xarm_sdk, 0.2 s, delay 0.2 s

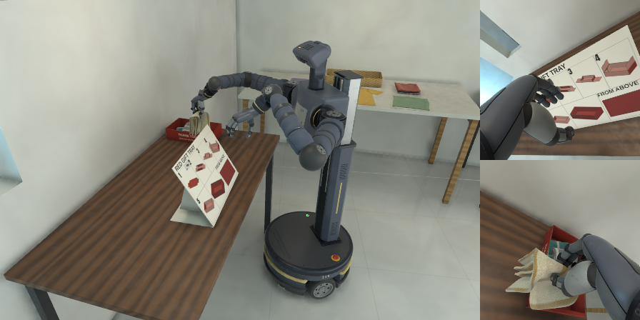R 570 -363 987, 3 -3 -100, 71 -70 4, 11, tips 16 37 123, 20 62 125, 4 63 125, -12 59 122, -27 60 109. L 460 171 1096, 13 -3 -99, -97 22 -14, 52, tips 15 -13 124, 21 -80 125, 4 -80 125, -13 -80 122, -28 -82 110. Base. Camera 753 1400 1703, -20 -84 -50, -97 24 -1
right.set_servo_cartesian([569.5, -363.5, 987.0, 177.5, -0.3, 45.7])
right.set_gripper_position(95)
right.move_thumb(16.1, 36.9, 123.0)
right.move_index(20.3, 62.3, 124.7)
right.move_middle(4.2, 63.0, 125.1)
right.move_ring(-12.4, 58.9, 122.2)
right.move_little(-27.3, 60.4, 108.7)
left.set_servo_cartesian([460.1, 170.7, 1095.9, -172.1, -0.1, -102.8])
left.set_gripper_position(456)
left.move_thumb(14.7, -13.4, 124.3)
left.move_index(21.0, -79.6, 125.1)
left.move_middle(4.0, -80.2, 125.3)
left.move_ring(-13.0, -80.0, 121.7)
left.move_little(-27.7, -82.3, 109.5)
base.move(0.0, 0.0, 0.0)

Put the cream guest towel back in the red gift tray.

right.set_servo_cartesian([504.5, -387.3, 988.2, 178.0, 0.0, 51.0])
right.set_gripper_position(1)
right.move_thumb(15.8, 41.6, 121.8)
right.move_index(20.7, 59.0, 123.8)
right.move_middle(4.2, 62.5, 124.3)
right.move_ring(-12.4, 58.6, 122.1)
left.set_servo_cartesian([460.1, 170.7, 1095.9, -172.1, 0.0, -102.8])
left.set_gripper_position(459)
left.move_thumb(14.7, -13.1, 124.3)
left.move_index(21.0, -79.0, 125.2)
left.move_middle(4.0, -79.9, 125.3)
left.move_ring(-12.9, -79.4, 121.8)
left.move_little(-27.5, -81.6, 109.5)
